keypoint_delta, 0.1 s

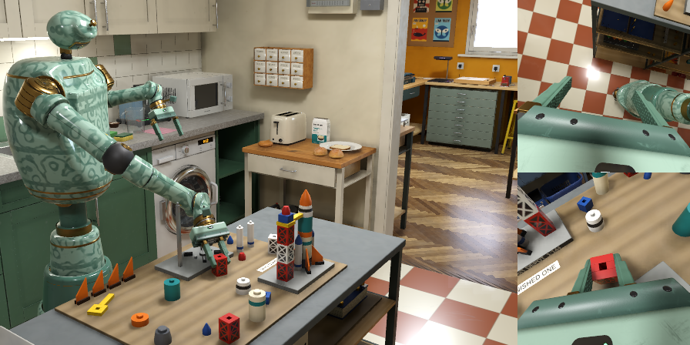R -115 708 1520, 39 64 -67, -86 0 -50, 35. L -377 489 2317, 41 87 -29, -58 0 -81, 110. Base. Camera 759, 0 27 96, 100 0 0

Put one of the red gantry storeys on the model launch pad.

R500491500491501495508501505 L500500500 B500500500
